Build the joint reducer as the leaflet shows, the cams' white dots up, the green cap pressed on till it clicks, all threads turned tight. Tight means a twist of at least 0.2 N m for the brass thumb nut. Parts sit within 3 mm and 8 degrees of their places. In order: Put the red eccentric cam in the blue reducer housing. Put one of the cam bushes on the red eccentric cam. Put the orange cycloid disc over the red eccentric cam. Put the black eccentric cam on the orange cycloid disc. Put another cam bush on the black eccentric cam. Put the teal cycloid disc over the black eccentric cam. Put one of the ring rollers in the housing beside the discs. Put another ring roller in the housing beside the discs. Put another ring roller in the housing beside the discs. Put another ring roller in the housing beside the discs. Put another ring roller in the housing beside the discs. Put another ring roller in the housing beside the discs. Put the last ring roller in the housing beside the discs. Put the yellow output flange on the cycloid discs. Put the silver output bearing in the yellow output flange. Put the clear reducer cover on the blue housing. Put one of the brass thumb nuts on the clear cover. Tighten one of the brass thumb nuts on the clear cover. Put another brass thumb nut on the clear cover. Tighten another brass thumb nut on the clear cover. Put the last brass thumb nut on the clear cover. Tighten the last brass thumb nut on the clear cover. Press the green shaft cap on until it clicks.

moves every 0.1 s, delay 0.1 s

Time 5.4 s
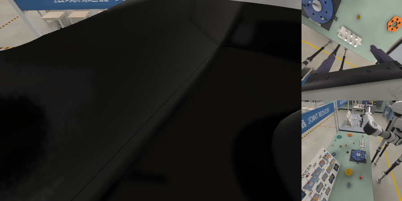C554 R544580331500600500564500577110e457544321 E451554

hold
R498497500
R496491499
R487494498
R475504498500500500460
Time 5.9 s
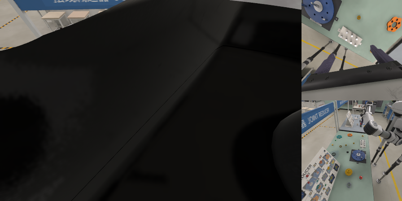C554 R541578330500600500564500576110e455543320 E451554

R463514498500500500460
R455519497500500500460
R451522496e451506472
R450523495500500500460e451506467
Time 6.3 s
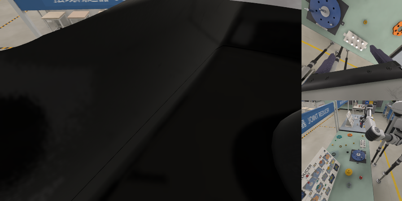C554 R524586329501600500565500576093e438549312 E451554

R450523495500500501460e455514468
R450523496499500501468e457511463
R450523496e459505457
R450522495e462511457
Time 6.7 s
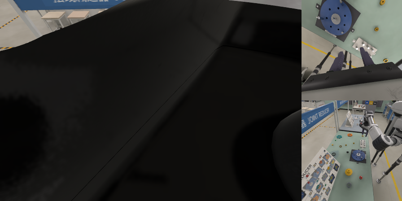C554 R503595326500600500565500576046e419552296 E451554

R450522495
R450522496e469512453
R450523496e473506449
R450522496e477511451
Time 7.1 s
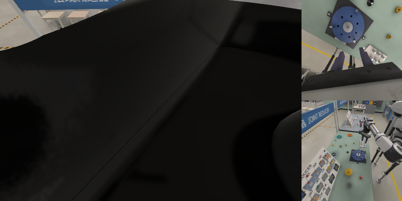C554 R482605324500600500565500576046e406558277 E451554

R450522496
R450522496
R450522495
R450522495
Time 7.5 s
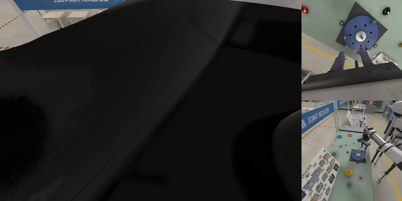C554 R461614322501600500565500576046e399567257 E451554

R450523495
R450523496
R450522496
R450522495
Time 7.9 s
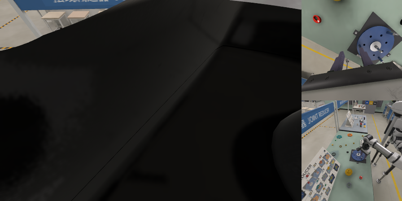C554 R440624320501600500565500576046e397575241 E451554

R450522495
R450522495
R450522495
R450522496
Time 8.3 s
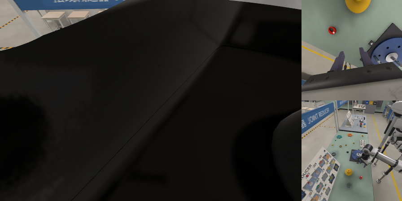C554 R421632318501600500565500576046e398579233 E451554

R455522496
R462521496
R472522498
R482524499
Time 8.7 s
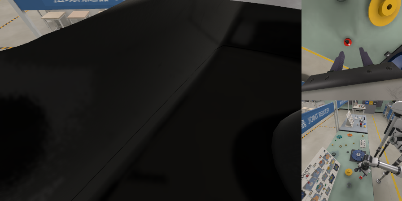C554 R402643316501600500565500576046e399584226 E451554

R490520499
R496509500
R500502500
hold
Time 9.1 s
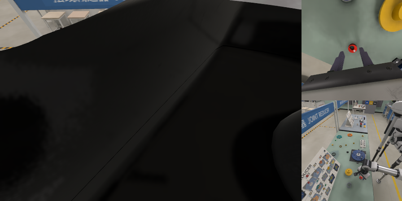C554 R400648316500600500565500576046e399586226 E451554

hold
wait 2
R500507502
R501514503
R501516502
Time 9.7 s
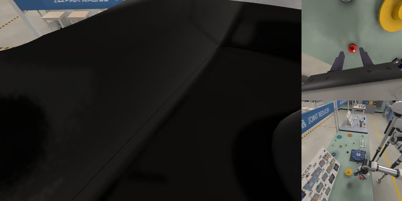C554 R400650316500600500565500576046e399587227 E451554

R500514500
R500508500
R500503500
hold
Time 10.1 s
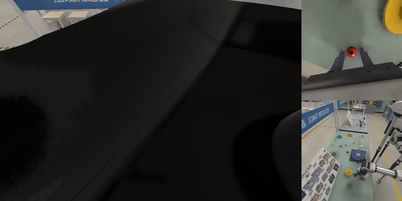C554 R400654317500600500565500576046e399589227 E451554

R500500500500500500460
R500500500500500500460
R500500500500500500460
hold
R500500500500500500468
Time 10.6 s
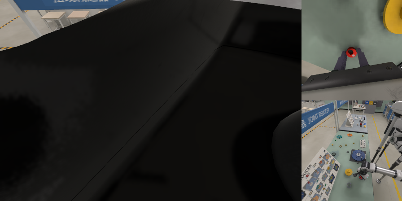C554 R400654317500600500565500576029e399589227 E451554

hold
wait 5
R502492500500499500500e500499500
R506484501e500498500
R517481504500498500500e499496504
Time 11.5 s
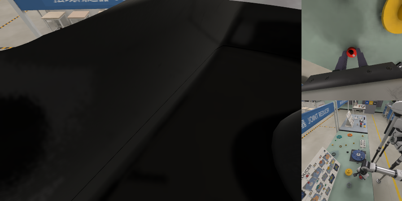C554 R401652317500600500564500577028e400589227 E451554

R529483507500496500500e498495509
R540484509500495500500
R546483510500494500500
R549483510500494500500
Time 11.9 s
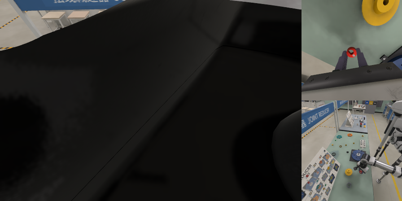C554 R417644321500600500558500581028e398587232 E451554

R549482511500494499500
R549482511500494499500
R549482511500494499500
R549483511500494500500
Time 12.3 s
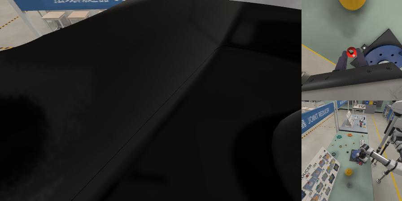C554 R437637325500600500551500586028e398583244 E451554

R549483511500494500500
R549485511500494499500e505497541
R550487511500494499500
R550490511500493499500
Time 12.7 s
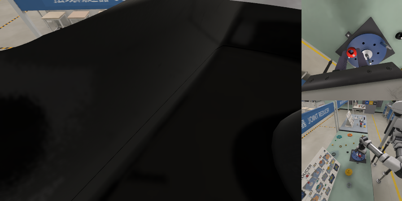C554 R455631329500600500544500590028e399581257 E451554

R548493510500494500500
R537500508500495500500
R524505505
R511505503
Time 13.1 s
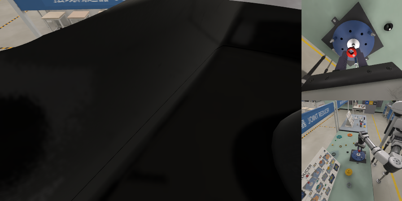C554 R473629333500600499536501593028e404578277 E451554

hold
hold
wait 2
R500500500500499500500
hold
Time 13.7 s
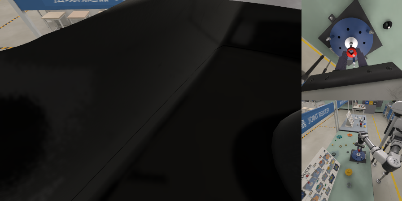C554 R474630334500600500536500593028e404579278 E451554

hold
R501501499
R502504499
R501515499
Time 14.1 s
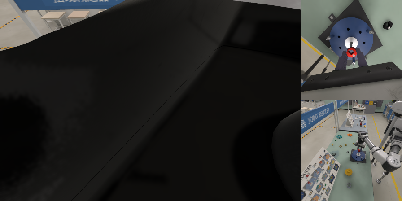C554 R475630333500600500535500594028e404579278 E451554

R500525500500500499500
R500525500
R500519500
R500510500
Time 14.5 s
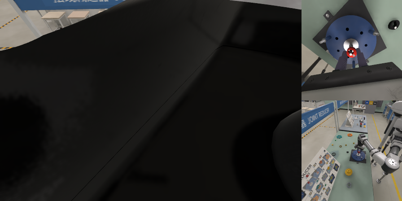C554 R475640333501600499535500594028e404584277 E451554

hold
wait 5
R500501500
hold
R500502500
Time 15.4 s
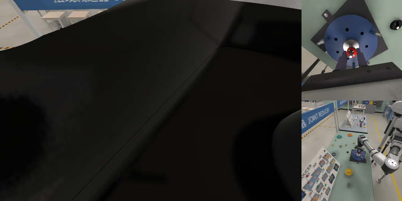C554 R475641333501600500535500594028e404584277 E451554

R500504500
R500505500500501501500
R500505500
R500505500
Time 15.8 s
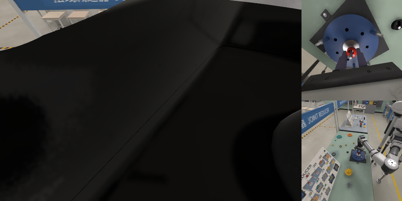C554 R475643333500600500536500593028e404585277 E451554

R500505500
R500505500e500506499
R500505500
R500505500
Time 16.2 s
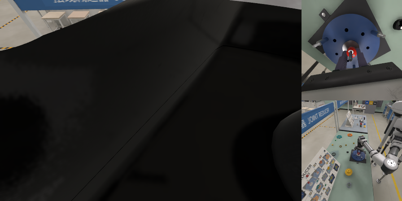C554 R475645333500600500536500593028e405587277 E451554

R500505500
R500505500
R500505500
R500504500
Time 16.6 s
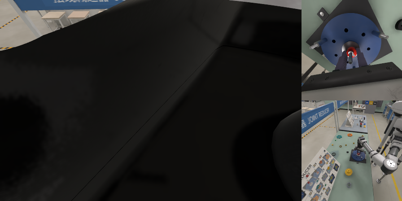C554 R475647333500600500536500593028e405588277 E451554

hold
R500501500
hold
hold
R500501500500500499510
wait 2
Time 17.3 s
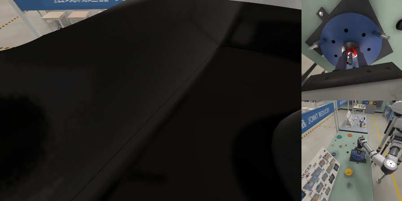C554 R475647333501600500536500593028e405588277 E451554

hold
hold
hold
hold
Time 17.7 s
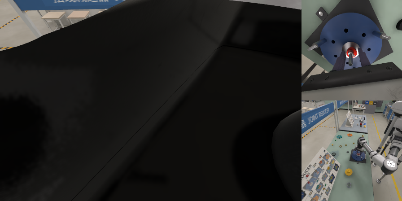C554 R475648333501600500536500593038e405588277 E451554

hold
R500486501
R501472501
R502463503
R503463506500501501500
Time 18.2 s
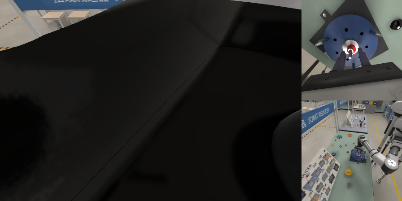C554 R475638334501600500536500593038e405583278 E451554

R505473514500502500500
R508487522500503500519e510496521
R513499534500504500500
R518505545500506500500
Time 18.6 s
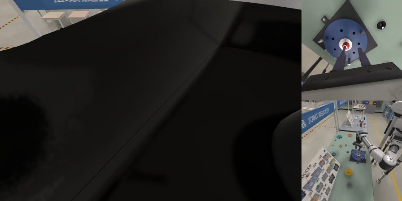C554 R478630341500600500539500592038e407579283 E451554

R520509551500507500500
R520512552501507500500
R520514552501507500500
R520514552501507500500
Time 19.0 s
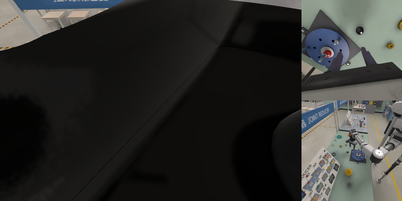C554 R486634362500600499548500588057e417579299 E451554

R520514552501507500500
R520513552501507500500
R520513552501506500500
R520513552501506500500
